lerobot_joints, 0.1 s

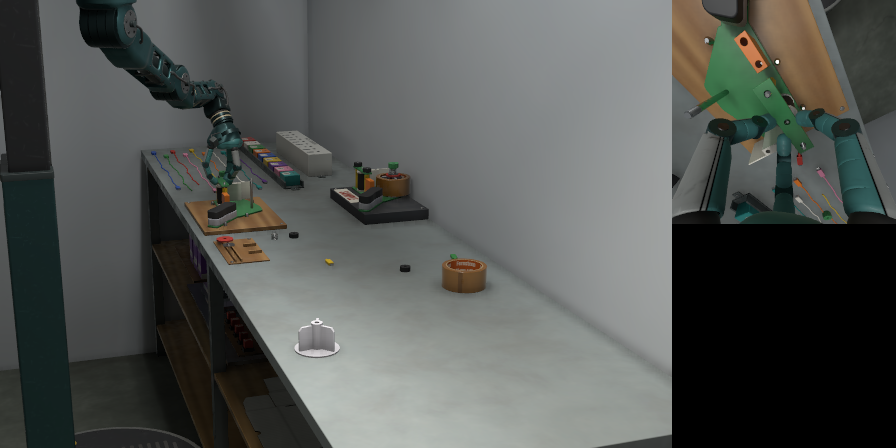R joints -57 54 29 -34 -104 -66, 404 398 888, -6 -1 -100, -48 88 2, 24, tips 0 -19 150, 21 12 153, -15 8 150. Torso joints 720. Base. Camera -117 -2298 1526, 29 92 -27, 95 -30 0
{"j1.pos": -56.8, "j2.pos": 54.4, "j3.pos": 28.8, "j4.pos": -33.5, "j5.pos": -103.8, "j6.pos": -65.5, "grip.pos": 16, "thumb_x.pos": 0.0, "thumb_y.pos": -18.8, "thumb_z.pos": 150.3, "index_x.pos": 21.3, "index_y.pos": 12.3, "index_z.pos": 152.6, "middle_x.pos": -14.6, "middle_y.pos": 8.4, "middle_z.pos": 149.5, "t1.pos": 720.5, "forward.pos": 0.0, "left.pos": 0.0, "turn_left.pos": 0.0}

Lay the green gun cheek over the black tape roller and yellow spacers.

{"j1.pos": -56.8, "j2.pos": 54.4, "j3.pos": 28.8, "j4.pos": -33.6, "j5.pos": -103.8, "j6.pos": -65.5, "grip.pos": 16, "thumb_x.pos": 0.0, "thumb_y.pos": -23.8, "thumb_z.pos": 151.3, "index_x.pos": 18.3, "index_y.pos": 10.8, "index_z.pos": 150.6, "middle_x.pos": -19.1, "middle_y.pos": 10.9, "middle_z.pos": 150.5, "t1.pos": 720.5, "forward.pos": 0.0, "left.pos": 0.0, "turn_left.pos": 0.0}
